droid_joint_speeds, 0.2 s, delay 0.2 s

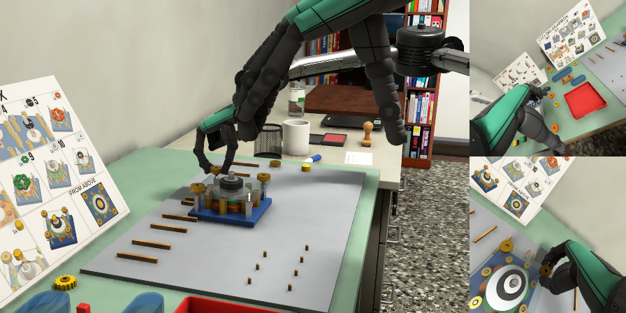R joints 120 56 -107 93 -110 57 -129, 661 -276 80, 0 1 -100, 100 -10 0, 18, tips 15 29 125, 24 62 125, 5 62 125, -10 42 56, -22 42 51. L joints 114 82 -51 126 93 -101 43, 423 292 307, 0 0 -100, -100 0 0, 96, tips 15 12 123, 21 -106 124, 4 -106 125, -13 -107 122, -28 -104 102. Torso joints 130. Base. Camera 401 732 408, 21 -94 -28, -98 -22 1

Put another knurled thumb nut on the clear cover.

[0.04, -0.17, -0.04, 0.07, -0.40, 0.49, 1.02, 0.96, 0.000, 0.000, 0.000, 0.000, 0.000, 0.000, 0.000, 0.000, 0.000, 0.000, 0.000, 0.000, 0.000, 0.000, 0.000, 0.00, 0.01, 0.00, 0.00, 0.00, 0.01, -0.01, 0.00, 0.000, 0.000, 0.000, 0.000, 0.000, 0.000, 0.000, 0.000, 0.000, 0.000, 0.000, 0.000, 0.000, 0.000, 0.000, 0.000, 0.000, 0.000, 0.00]
